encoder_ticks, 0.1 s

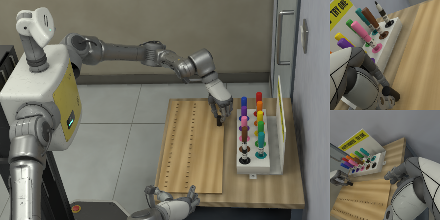R joints 11 72 -5 92 -51 68 -154, 521 -346 177, -27 91 -32, 93 16 -34, 104, tips 9 -10 133, 25 112 135, 6 113 135, -11 113 131. L joints 46 44 -39 114 58 -76 17, 646 134 47, 0 1 -100, -71 71 1, 8, tips 15 -32 134, 17 -65 136, 7 -47 79, -10 -43 70. Torso joints 660. Base. Camera 708 -1314 1269, -14 77 -63, 99 10 -10
2176,2862,1991,3096,1468,2817,293,104,9,-10,133,25,112,135,6,113,135,-11,113,131,2573,2554,1609,3343,2704,1189,2244,8,15,-32,134,17,-65,136,7,-47,79,-10,-43,70,660,0,0,2048

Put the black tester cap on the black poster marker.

2176,2862,1991,3096,1468,2817,293,104,9,-10,133,25,112,135,7,113,135,-11,113,131,2573,2554,1609,3343,2704,1189,2244,0,16,-34,133,17,-63,136,7,-47,77,-10,-43,69,660,0,0,2048
